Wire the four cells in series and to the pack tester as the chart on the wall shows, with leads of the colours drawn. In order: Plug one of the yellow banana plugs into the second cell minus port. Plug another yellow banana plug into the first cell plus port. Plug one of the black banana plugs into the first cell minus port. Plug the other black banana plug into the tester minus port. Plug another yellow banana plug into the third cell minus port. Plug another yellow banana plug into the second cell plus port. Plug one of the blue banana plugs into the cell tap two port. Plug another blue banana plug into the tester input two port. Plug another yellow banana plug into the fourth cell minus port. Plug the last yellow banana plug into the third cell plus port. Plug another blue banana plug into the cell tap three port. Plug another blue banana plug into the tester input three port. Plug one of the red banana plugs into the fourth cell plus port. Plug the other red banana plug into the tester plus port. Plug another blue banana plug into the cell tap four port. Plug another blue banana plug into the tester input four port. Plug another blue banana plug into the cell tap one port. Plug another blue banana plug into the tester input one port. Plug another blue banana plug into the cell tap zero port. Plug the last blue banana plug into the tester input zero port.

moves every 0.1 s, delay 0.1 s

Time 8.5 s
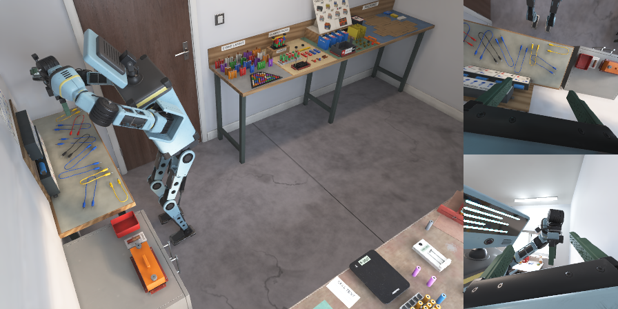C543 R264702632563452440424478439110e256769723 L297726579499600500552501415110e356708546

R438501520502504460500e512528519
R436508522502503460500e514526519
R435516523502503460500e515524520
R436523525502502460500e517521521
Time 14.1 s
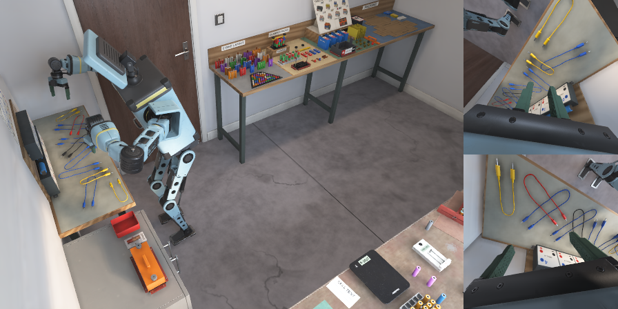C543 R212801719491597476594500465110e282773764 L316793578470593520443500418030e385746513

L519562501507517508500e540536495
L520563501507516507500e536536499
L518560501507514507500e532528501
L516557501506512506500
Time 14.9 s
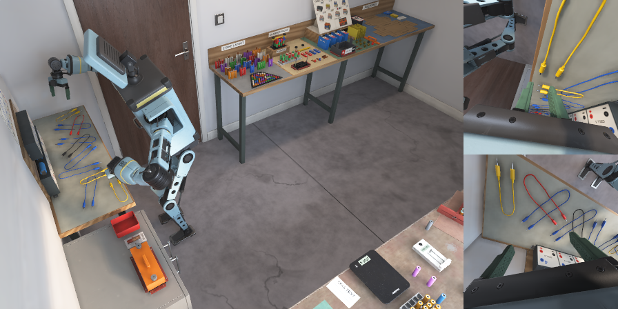C543 R212801719491597476594500465110e282773764 L328841579468582547417500444030e407772512

hold
hold
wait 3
L499499499
hold
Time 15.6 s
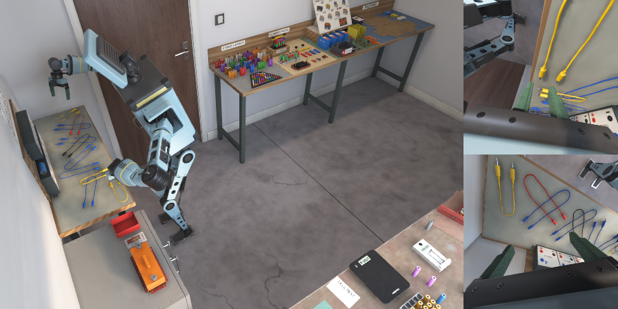C543 R212801719491597476594500465110e282773764 L328844580468582547417499444030e405774512

L500500499
hold
hold
L499508503501500500500
L498517505
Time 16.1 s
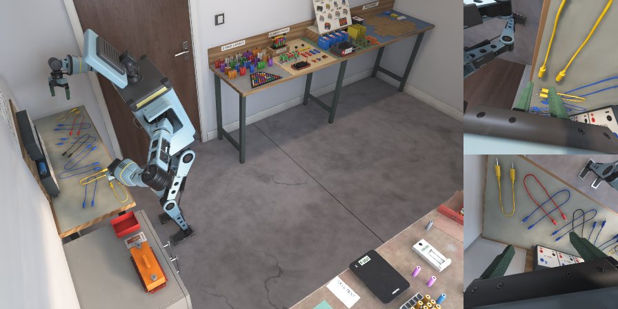C543 R212801719491597476594500465110e282773764 L328843579468582547417499444030e405774512

L498522505
L498521504
L499518502
L500513501
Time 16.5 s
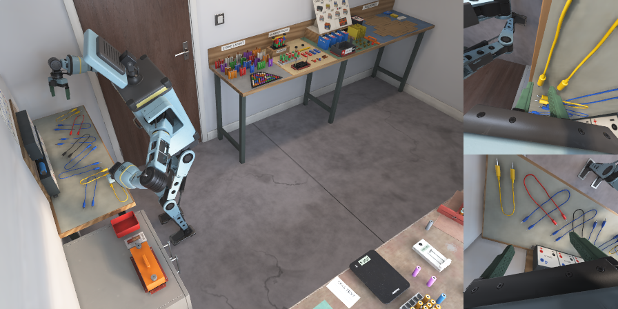C543 R212801719491597476594500465110e282773764 L327852581468582548417500444030e402778513

L500507500
hold
hold
L500500500500500500470
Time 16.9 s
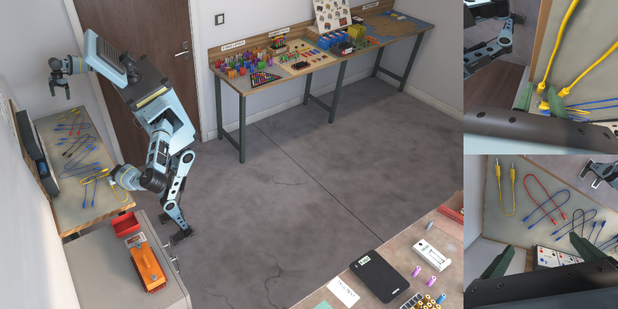C543 R212801719491597476594500465110e282773764 L327855581468582548417500444030e402780514

hold
hold
hold
hold
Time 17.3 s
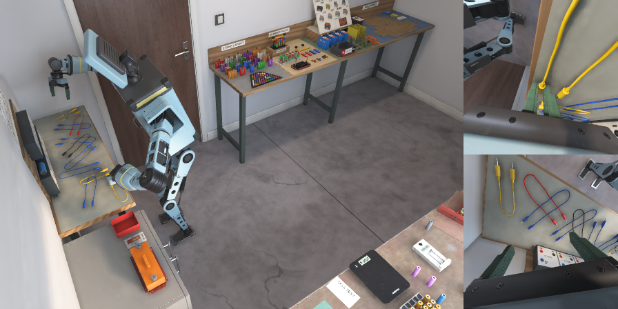C543 R212801719491597476594500465110e282773764 L327855581468582548417500444011e402780514

hold
L500489500e501492498
L500476500e503486496
L496459500500498500500e505482496
L492447502500495500500e504480496
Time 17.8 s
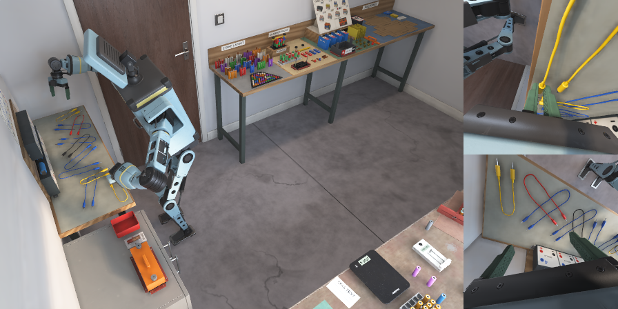C543 R212801719491597476594501465110e282772764 L327850581468582548417500444011e402777513

L482438504500489500500e494479496
L473438506500484500500e482480497
L466438508501483500500e472481498
L464437509502484502500e468478500
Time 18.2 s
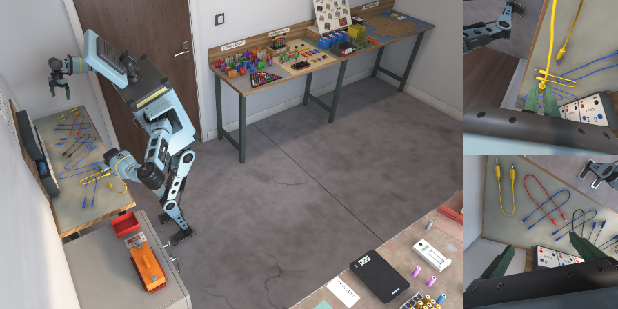C543 R212801719491597476594500465110e282773764 L320826583461582542426500432011e400769512

L467438512504489504500e471478501
L470436513505495506500e477477502
L477436511506498507500e485478503
L482437509506499508500e491479502
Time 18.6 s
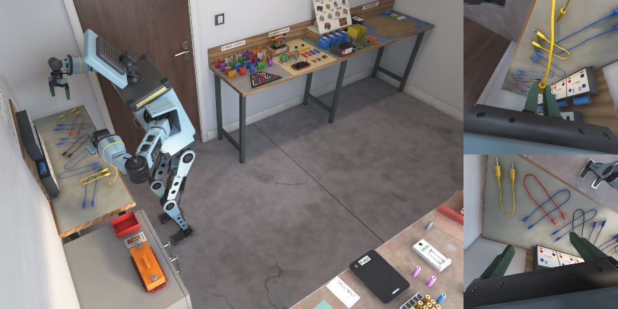C543 R212801719491597476594500465110e282772764 L305798588450577539439500421011e387759512

L484437508506500508500e493479502
L483439508506500508500e490480504
L478452510505500506500e482484506
L472468512503499504500e474488508
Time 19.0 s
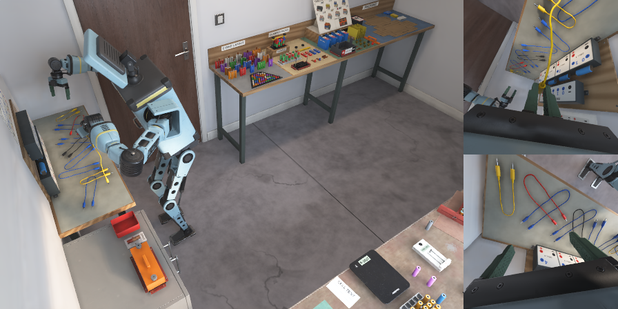C543 R212801719491597476594501465110e282772764 L298771591441568545439500421011e383750513

L463484513502494502500e466488512
L455494511500487501500
L449501508500477500500
L446500505499467501500
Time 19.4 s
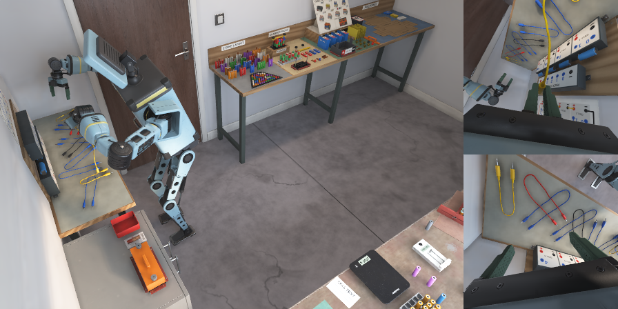C543 R212801719491597477594500465110e282773764 L283762597436564541446501416011e369744519

L448504501499462500500
L453509498499460499500
L461523494500459497500
L471537492500460496500e458501545
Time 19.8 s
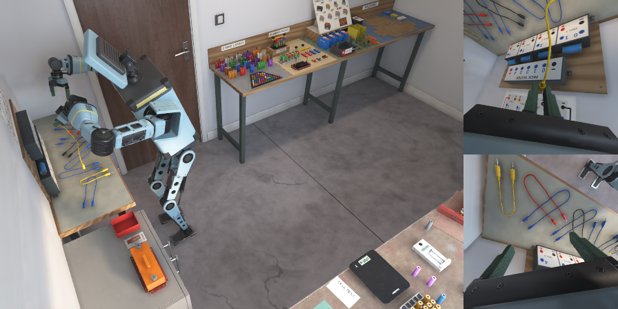C543 R212801719491597477594501465110e282773764 L261764598425565504495501400011e348737534

L480551492502464494500e463513541
L487560495503469493500e469525535
L491566501506480493500e477534524
L493564507508491495500e486536513
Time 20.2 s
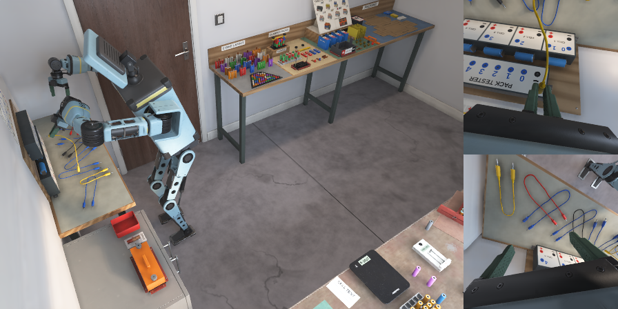C543 R212801719491597477594500465110e282773764 L251784595438572469546501411011e332742551

L493564511510498496500e492539507
L493563514510500498500e495540506
L492562516509501501500e497540507
L492562516508501503500e498540508
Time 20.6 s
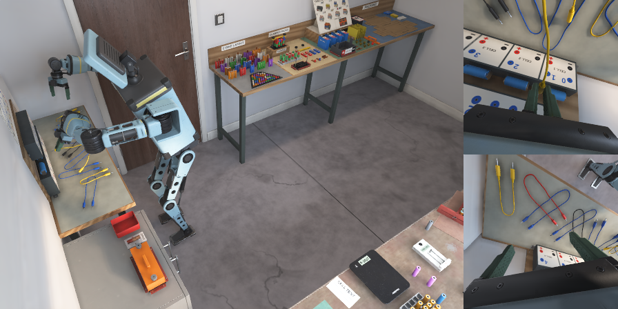C543 R212801719491597476594501465110e282773764 L248815600445580475554511416011e327762557

L493551513506500504500e500534509
L494542509505500503500e501528508
L488533500503500502500e500521508
L481528492e499516510
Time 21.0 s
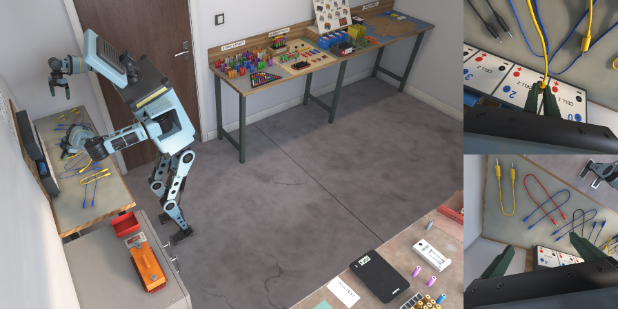C543 R212801719491597476594501465110e282772764 L245834605442579482553520417011e327773560

L481519490
L487512492
L494507496
hold
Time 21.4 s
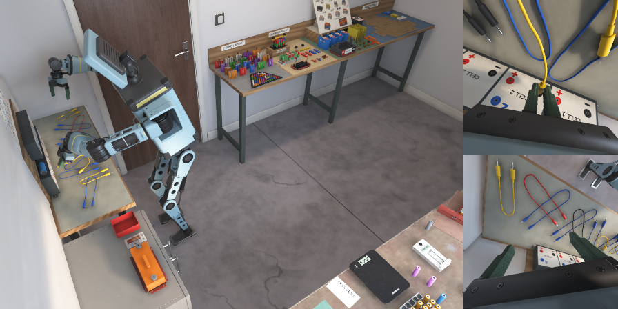C543 R212801719491597476594500465110e282772764 L238843602441579482553521418011e327778564

hold
hold
hold
L497501498502500499500
L494503496503500497500
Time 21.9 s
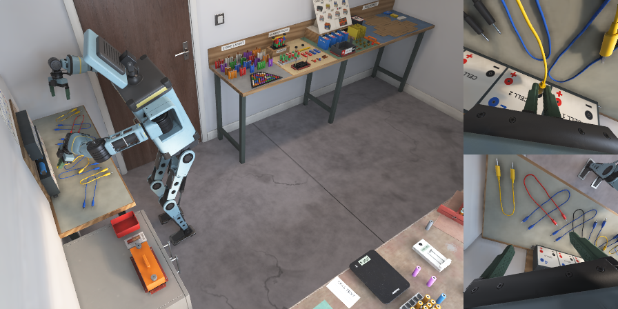C543 R212801719491597476594500465110e282773764 L237844601441579482553521418011e327779564

L494503496
L496502497500500499500
L497501498
L497501498
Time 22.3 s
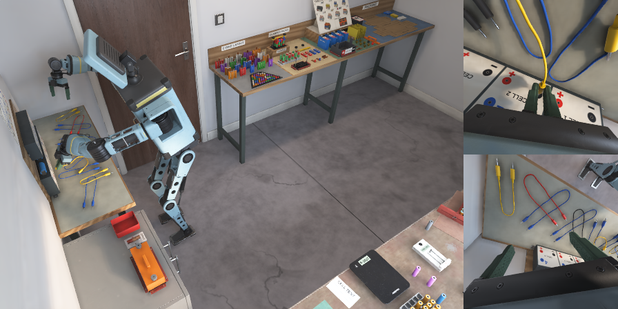C543 R212801719491597476594500465110e282773764 L235845600444581484553521418011e326779565

L496501498
L495500497
L491499495
L487499492500500501500
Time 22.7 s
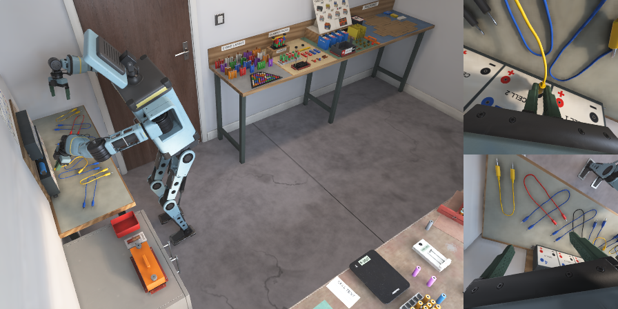C543 R212801719491597476594500465110e282773764 L234845599444581484553521418011e326779566

L485499491499500502500
L486499491
L488499492
L490499493
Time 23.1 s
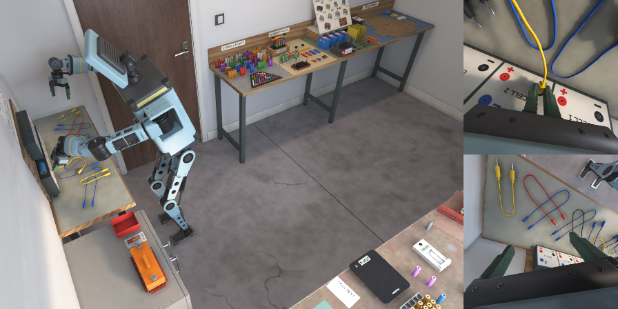C543 R212801719491597476594501465110e282773764 L231845597445582484554521418011e325780569

L494499496
L498500499500500502500e500496497
L499500499e500496498
Le500499500
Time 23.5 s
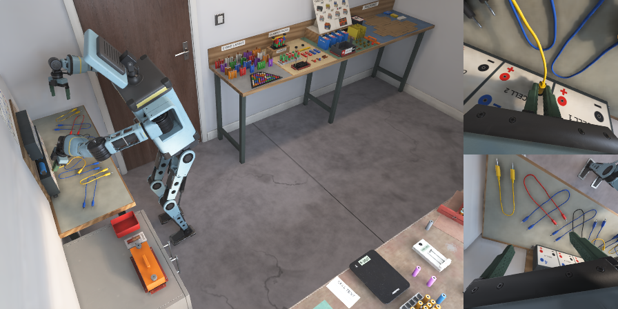C543 R212801719491597476594501465110e282772764 L231845597444582485553521418011e325779568

hold
hold
L499499499500500500512
hold
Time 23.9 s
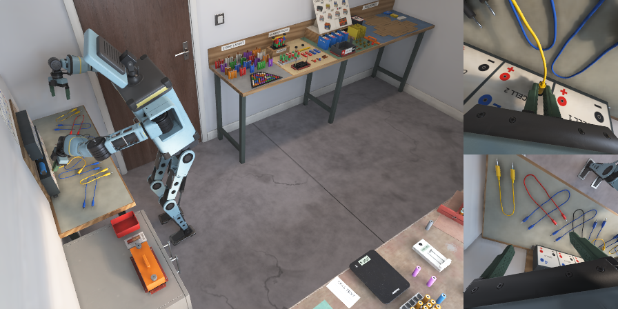C543 R212801719491597476594500465110e282772764 L231845597444581485553521418011e325779568

hold
hold
L501499501
L508491503
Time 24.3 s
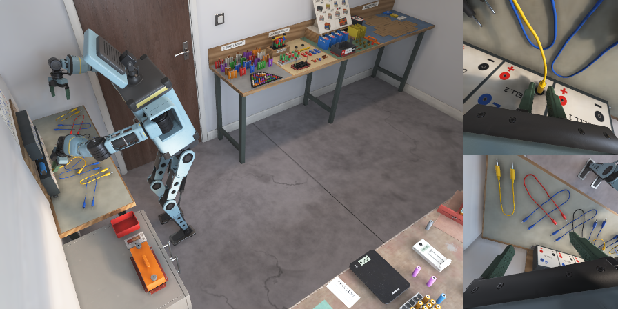C543 R212801719491597476594500465110e282772764 L231845597444581485553521418023e325779568

L516483505499499500500
L529481509497495499500
L540485515495491497507
L548489519494487495500e497490501
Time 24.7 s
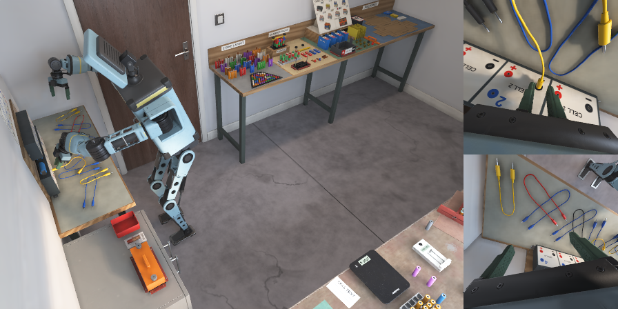C543 R212801719491597476594500465110e282772764 L238840599445581482556520419023e327776563

L552493521493485494500e494493509
L551496520493485494500e494497514
L547497518493487494500e494501516
L538498515494489495500e495502516
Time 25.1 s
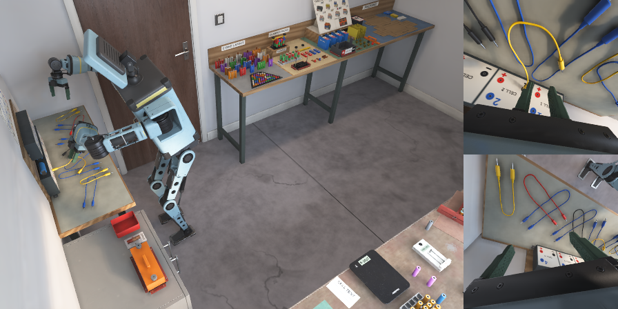C543 R212801719491597476594500465110e282773764 L259836608456582464571509431030e325773565

L529500511496491496500
L516499507
hold
hold
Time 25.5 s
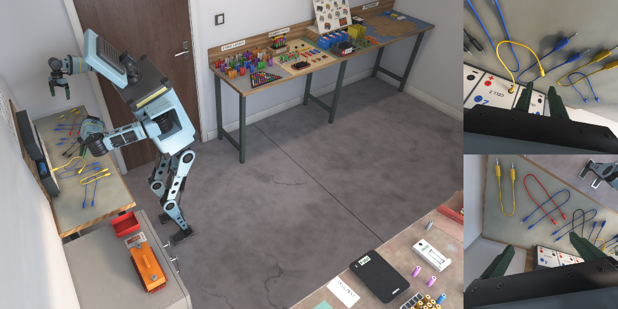C543 R212801719491597476594500465110e282772764 L271835613464582455580501439030e324774570

hold
hold
hold
L500501501
hold
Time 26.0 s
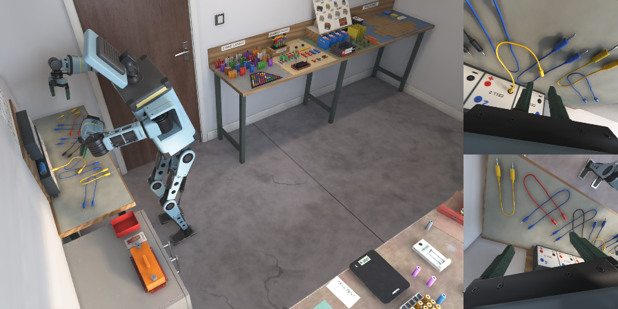C543 R212801719491597476594500465110e282772764 L271835613465582455580501439030e323774570

hold
hold
L496504495500494499500
L492509489500487499500
L488513485499482500500
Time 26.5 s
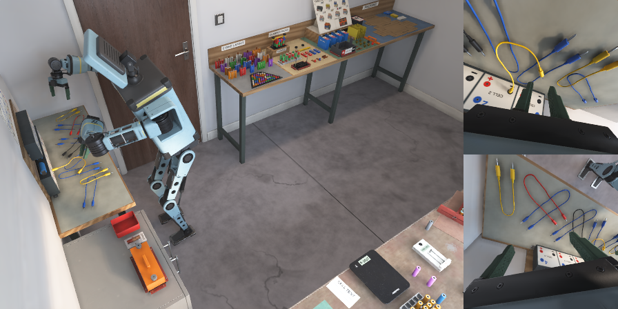C543 R212801719491597476594500465110e282772764 L271836612467582454582500442030e323775571

L486515484499479500500
L487513486500481500500
L491510489500486500500
L495505494500493500500
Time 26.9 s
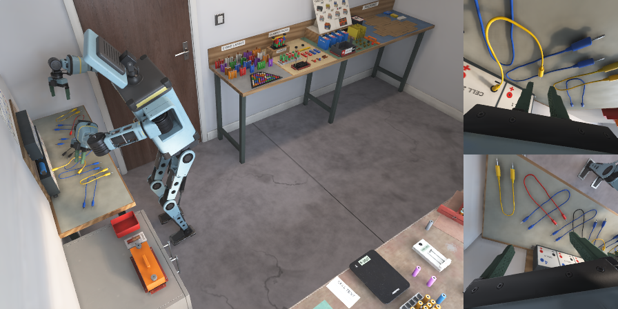C543 R212801719491597476594500465110e282773764 L265842606482582446594499467030e323780578

L499502498500498500500
hold
hold
L497508498500500501494e500500502
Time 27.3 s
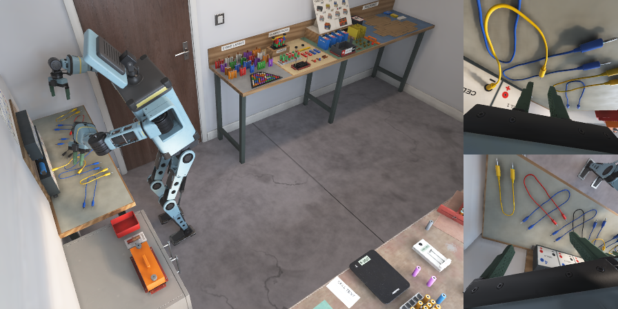C543 R212801719491597476594500465110e282772764 L264843604485582445596499473030e323781579

L495517496
L496521497
L497521498
L498518499
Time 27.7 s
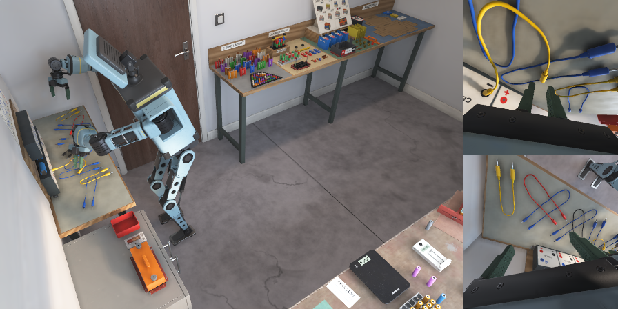C543 R212801719491597476594500465110e282772764 L263849603485582445596500474024e323783581

L500513500500500500476
L502507500
L503503499
hold
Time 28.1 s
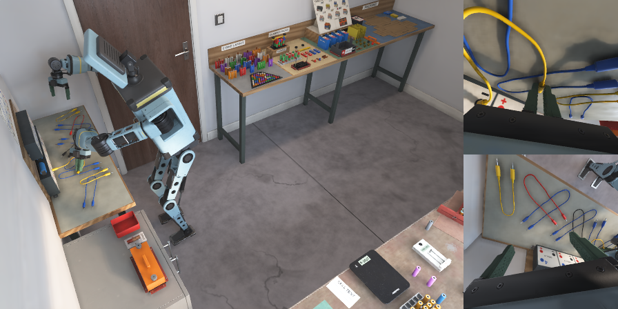C543 R212801719491597476594501465110e282772764 L262854603484582444596500473011e324786583

hold
hold
L502490499
L501477498500502499500
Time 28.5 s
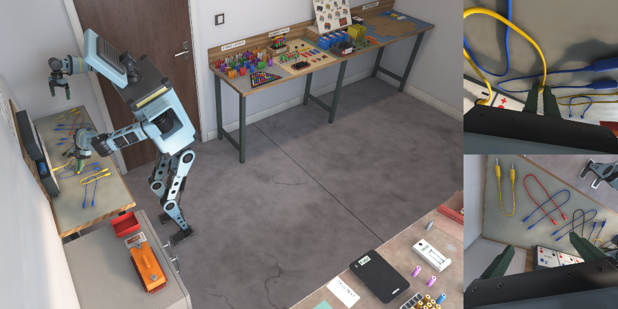C543 R212801719491597476594500465110e282773764 L263853603485582444596500473011e324786582

L493463495500513500500e497474476
L487460491500524500500e499468467
L483470488499533500500e504472462
L480486488499538501500e509481462
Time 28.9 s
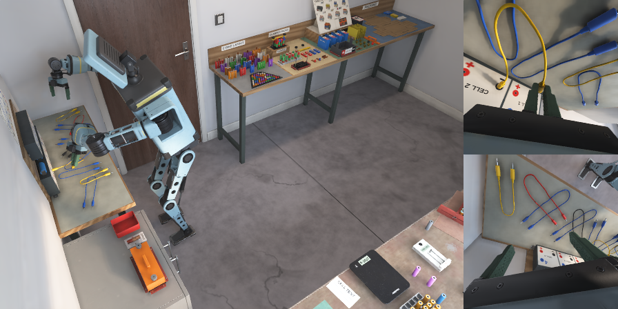C543 R212801719491597476594500465110e282772764 L258838599468581452583500445011e324774569

L477504487499535501500e510492469
L474513485500529500500e509500478
L475515485500517500500e505505491
L479510486e501505501
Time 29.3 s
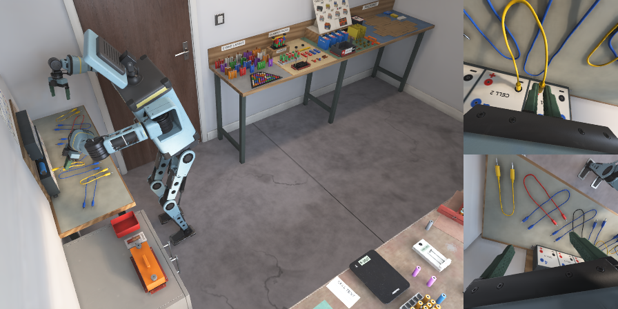C543 R212801719491597476594500465110e282773764 L249841594451581467555500417011e327773560

L487505493
hold
hold
hold
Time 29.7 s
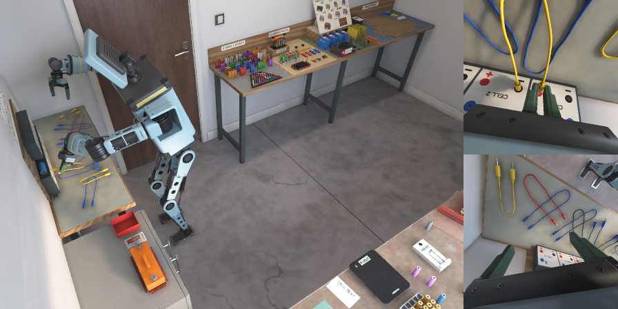C543 R212801719491597476594500465110e282772764 L244843591450581468554500416011e327774561

L500501499500500500500
hold
L498502498
L495503496501501499500
L495503496
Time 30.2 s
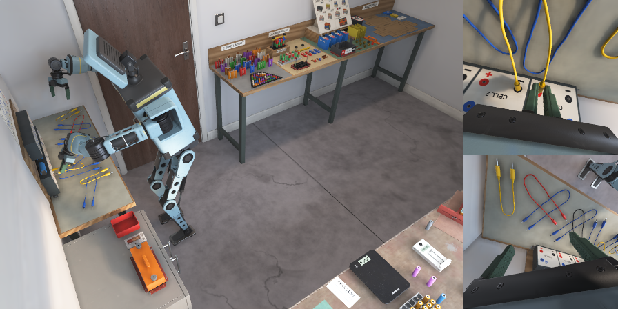C543 R212801719491597476594500465110e282772764 L244843591450581468554500416011e327774561

L496502497
L497502498
L497501498
L496500498
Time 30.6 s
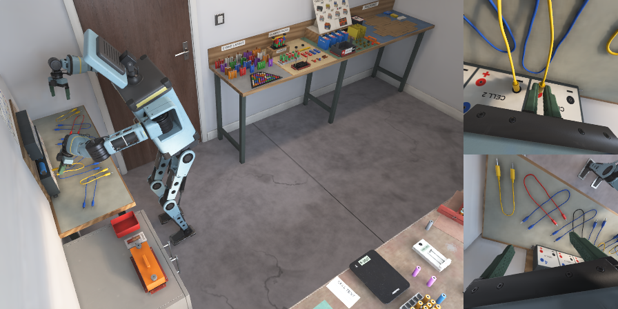C543 R212801719491597476594500465110e282772764 L242844589451581469553500415011e327775561

L495500497
L491500494
L487500491499500501500
L486500491
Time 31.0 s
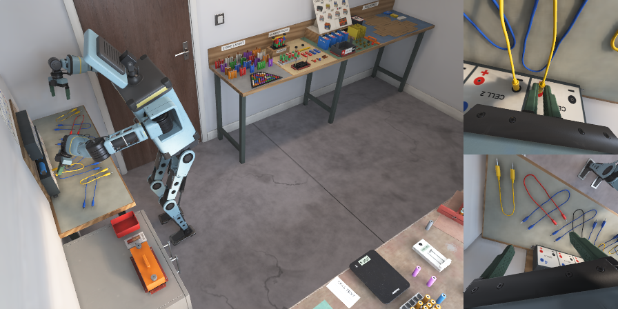C543 R212801719491597476594501465110e282772764 L240845588451582470553500415011e327776562

L484499490
L487500491
L490500493
L494500496
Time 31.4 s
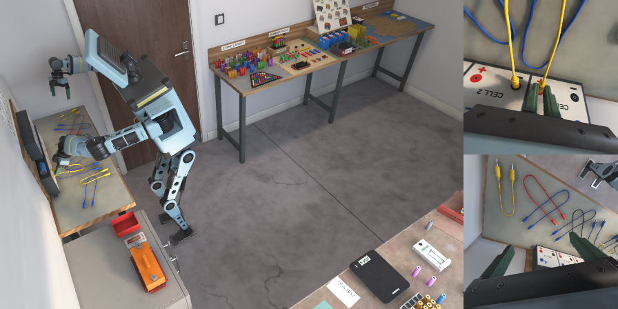C543 R212801719491597476594501465110e282773764 L239844587453583469553499415011e326776564

L499500499499500502500
L500501499
hold
hold
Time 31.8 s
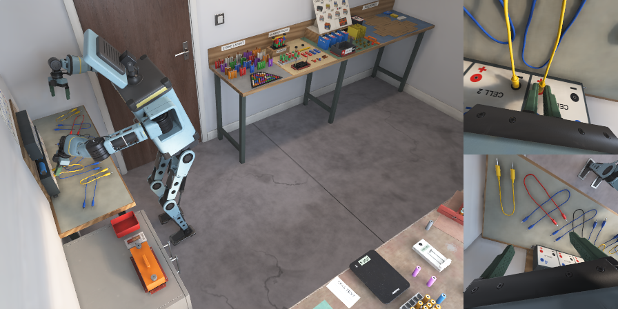C543 R212801719491597476594500465110e282772764 L239844587451582469553499415011e326776563

hold
L499501499500500500512
hold
hold
